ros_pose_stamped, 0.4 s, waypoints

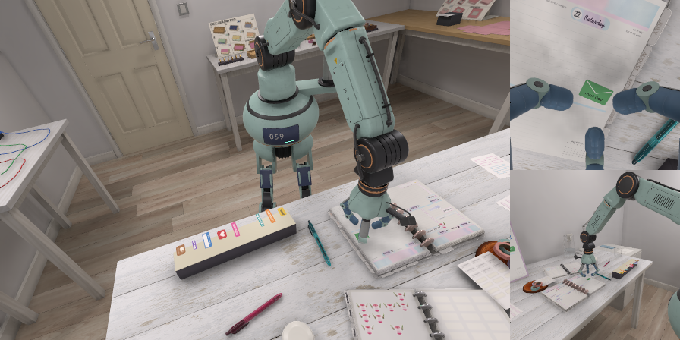R 519 203 794, -1 0 -100, 16 -99 0, 37, tips 0 -29 133, 22 13 131, -22 12 131. Base. Camera 942 23 1353, -78 -14 -62, -6 99 -14
pose: {position: {x: 0.5190, y: 0.2026, z: 0.7936}, orientation: {x: -0.997, y: -0.083, z: 0.006, w: 0.002}}
gripper: {position: 0.0371}
thumb: {thumb_x: 0.0000, thumb_y: -0.0292, thumb_z: 0.1329}
index: {index_x: 0.0219, index_y: 0.0127, index_z: 0.1307}
middle: {middle_x: -0.0218, middle_y: 0.0123, middle_z: 0.1313}
base: {forward: 0.0000, left: 0.0000, turn_left: 0.000}

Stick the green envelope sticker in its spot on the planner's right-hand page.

pose: {position: {x: 0.5193, y: 0.2017, z: 0.7876}, orientation: {x: -0.997, y: -0.083, z: 0.006, w: 0.002}}
gripper: {position: 0.0430}
thumb: {thumb_x: 0.0000, thumb_y: -0.0291, thumb_z: 0.1328}
index: {index_x: 0.0259, index_y: 0.0151, index_z: 0.1324}
middle: {middle_x: -0.0251, middle_y: 0.0150, middle_z: 0.1327}
base: {forward: 0.0000, left: 0.0002, turn_left: 0.000}
